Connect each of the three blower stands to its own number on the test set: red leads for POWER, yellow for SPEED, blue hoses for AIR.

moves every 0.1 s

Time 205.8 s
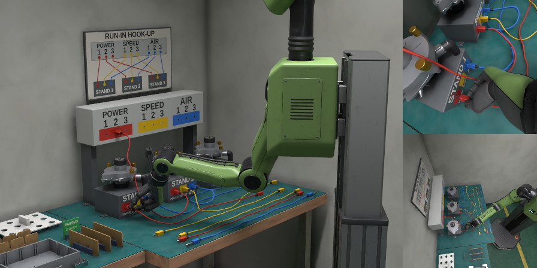C512 R442672756420561497545563564000t515537624i516559625m507545563r490543556e540635726

Rt503521492i504478491
Rt504527488i506472487
R494497502t506537480i508463478
R491495502t506538479i508462477
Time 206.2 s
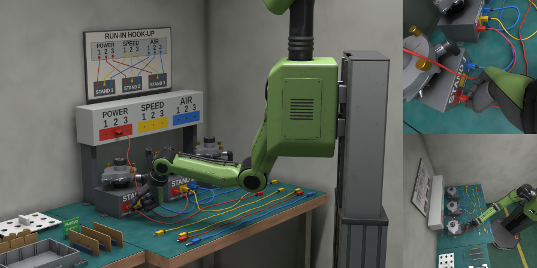C512 R442672756421561497545563564000t515537623i516559625m507545563r490543556e539635726

R489494503
R488494504t506537479
R488494503i509460476
R487495504
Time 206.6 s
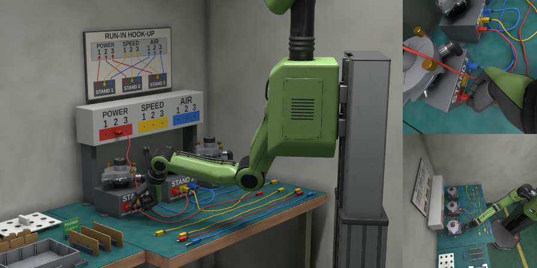C512 R440671757421562497546562563000t513541622i515562625m507545563r490543556e537634726

R487495504
R487494504
R487495504
R487497503
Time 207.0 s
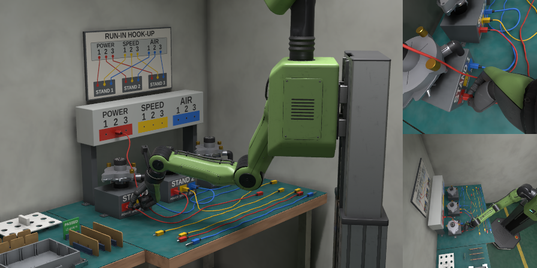C512 R439670757422562497547562563000t510544621i515565626m507545563r490543556e536634726

R488496503
R489496504
R491498503
R495500501
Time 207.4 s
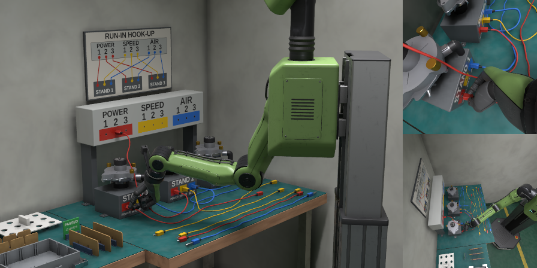C512 R439670757421562497547562563000t509545621i515565626m507545563r490543556e536634726

R497501500
R498501499
hold
hold
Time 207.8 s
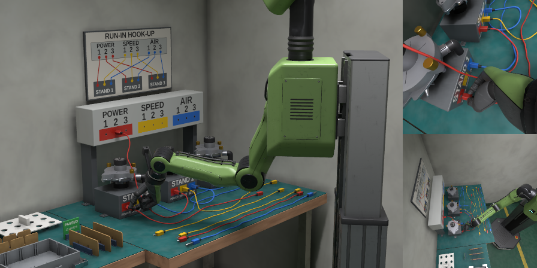C512 R440671757421561497545563563000t511544621i515565626m507545563r490543556e538634726

R497501500t509530483i509457477
R498502501t507520490i507464484m500500502r500499502
R498502502t505501499i502484495m499500504r500499505
R498502502t504487502i500500499m499498508r500499507
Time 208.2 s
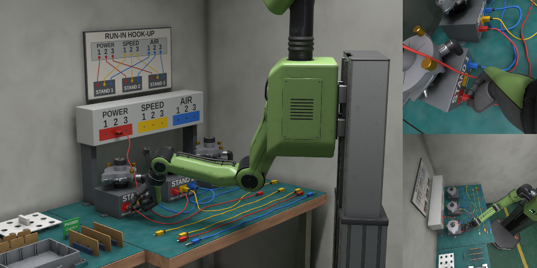C512 R440671757421561497545563563000t511541622i515563626m507545564r490542557e538634726

R498501501t505487502i500504500m500499509r500500507
R498500501t504488502i500506500m500500506r500499505
Rt501494501i500503500m500501503r500499503
Rt500499500m500500502
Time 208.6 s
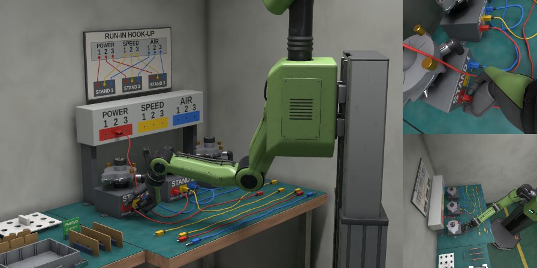C512 R439672757420560497545563564014t516526624i516566625m506544573r490541565e538634726

Rt499501500m500500501
hold
R503499499
R507496496t500501500
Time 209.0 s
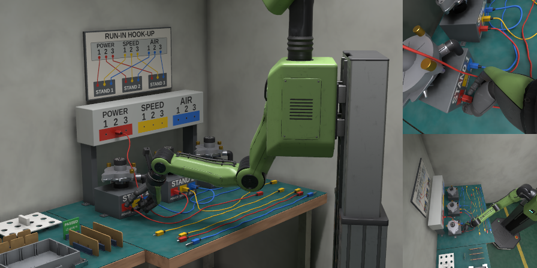C512 R440671757420560497545563564013t515527624i516566625m506543574r490540566e538634726

R511492491500499500500
R516487485500498499500
R519482482503493497500
R519478481506486494500
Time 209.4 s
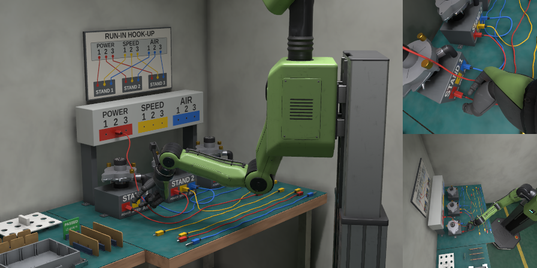C512 R448665750423563493542559569012t515528624i516566625m506543574r490540566e545636725

R516478483509481492500
R512480486510478490500
R510481488511477489500
R508480489511477490500
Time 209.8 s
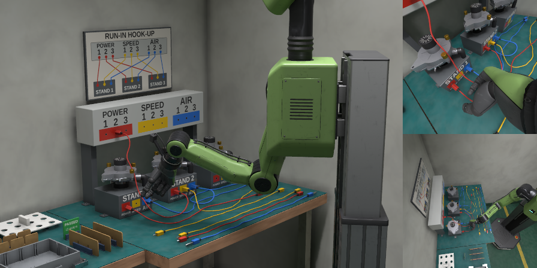C512 R454657745435574481525544586012t515528624i516566625m506543574r490540566e548637726

R508480490510477490500
R508480490510477490500
R506479491510477490500
R504478492510477490500
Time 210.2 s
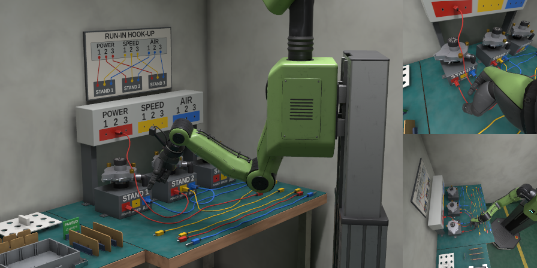C512 R458647740458587475495525597012t515528624i516566625m506543574r490540566e546636728

R502477494510477490500
R499477498511477490500
R493479502511477490500
R488481506511478489500
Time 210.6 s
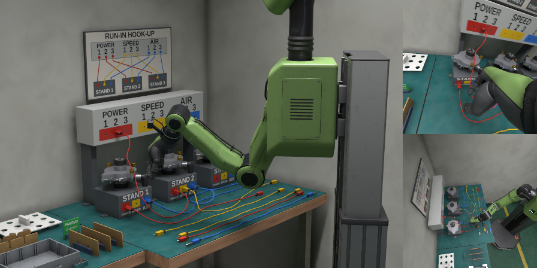C512 R458638740480596480464512592012t515528624i516566625m506543574r490540566e538633729

R485485510510478490500
R483490513510479490500
R482494515509481492500
R482496515508484494500
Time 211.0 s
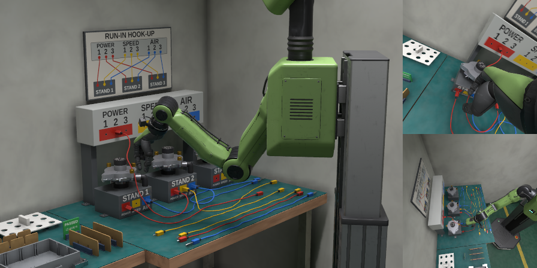C512 R451634746498600491439506579012t515528624i516566625m506543574r490540566e528628731

R484498514506489496500
R487500511503495498500
R492500507
R497500503
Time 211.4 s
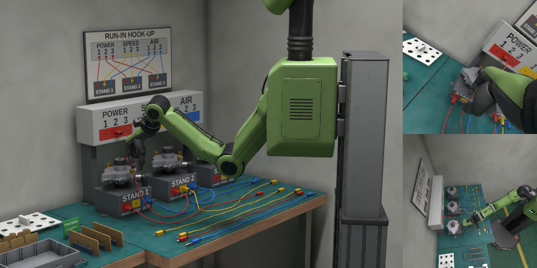C512 R446634750502600495433505574012t515528624i516566625m506543574r490540566e524625732

hold
hold
B500500501
B500500511
B500500528
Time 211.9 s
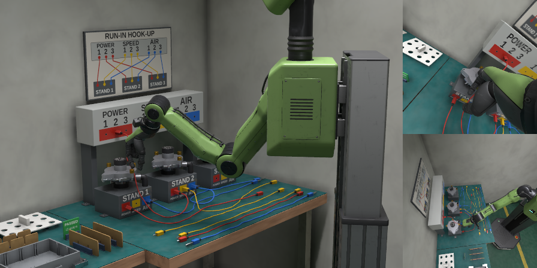C512 R445634749501600495433504574012t515528624i516566625m506543574r490540566e523625731

R499500499500499500500 B500500545
R498500498 B500500554
B500500555
B500500547
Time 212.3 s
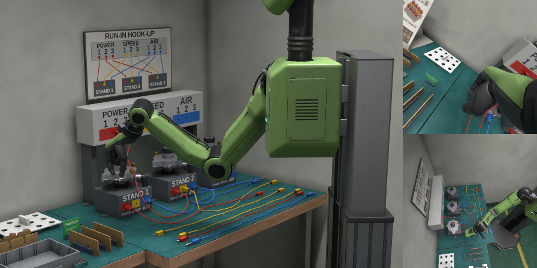C512 R433634731502600495423504564012t515528624i516566625m506543574r490540566e511625722

R501499501 B500500533
B500500514
R501500501
R501500501
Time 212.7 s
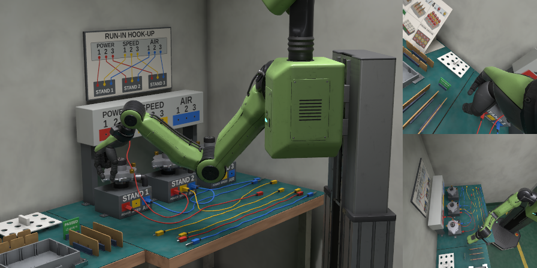C512 R427634719502600496418504557012t515528624i516566625m506543574r490540566e507625718

hold
R500500500500500500500
hold
R500500500
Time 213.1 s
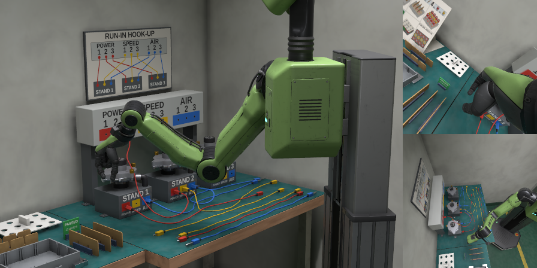C512 R427634720502600496419504558012t515528624i516566625m506543574r490540566e507625719

hold
hold
R502503502501499499500
R504507504503497498500
R505509504505493496500
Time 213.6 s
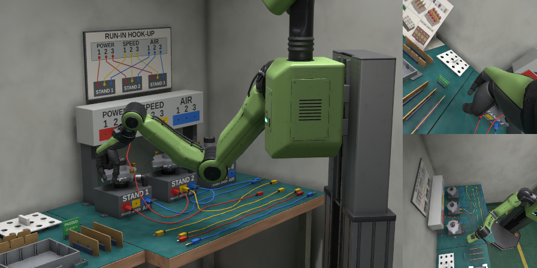C512 R428636721505600499417504555012t515528624i516566625m506543574r490540566e508626719

R505509504507489494500
R505510504509485493500
R505510504510481492500
R505510504511479491500
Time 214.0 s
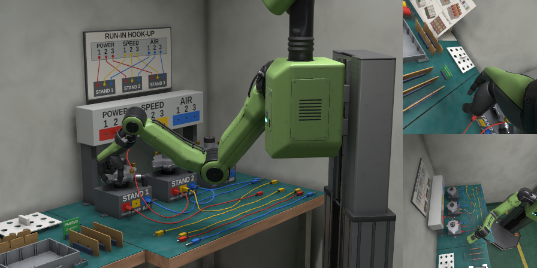C512 R431640724514598516406508533012t515528624i516566625m506543574r490540566e510627720

R505511504511478490500
R506512504511478490500
R506512504511478491500
R506512504511478490500
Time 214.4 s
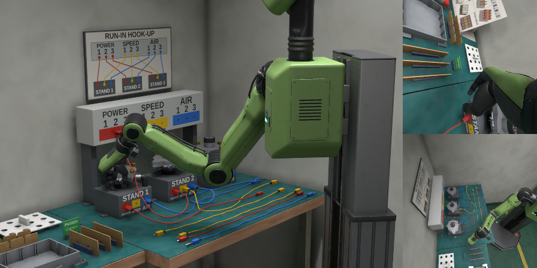C512 R434645727518591538402519502012t515528624i516566625m506543574r490540566e512628719

R507511504511478490500
R507512505511478490500
R506512505511477490500
R506511505511477490500
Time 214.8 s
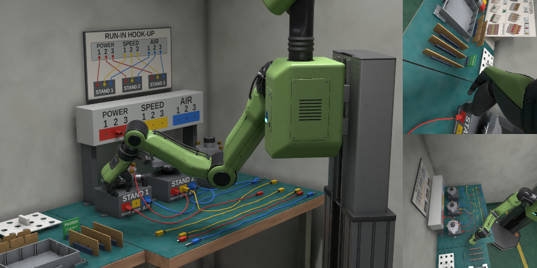C512 R436650730514580559410535474012t515528624i516566625m506543574r490540566e515630719

R507512505511478490500
R507512506511478490500
R507512506511477490500
R507512507511477490500
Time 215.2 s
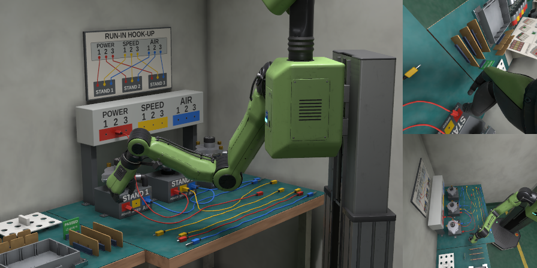C512 R439655733502567574430554453012t515528624i516566625m506543574r490540566e519632719

R507512507511478491500
R508514509510479491500
R508516512510482491500
R507519517508488493500
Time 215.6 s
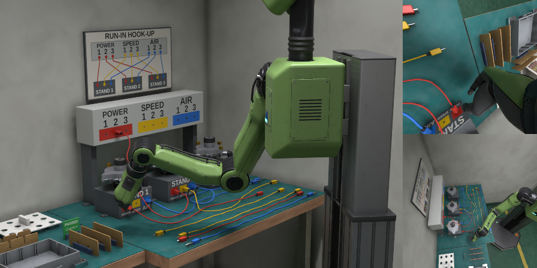C512 R442661739487556582453570446012t515528624i516566625m506543574r490540566e524634720

R505521521506495495500
R501515518
R499509512502500500500
R499504506
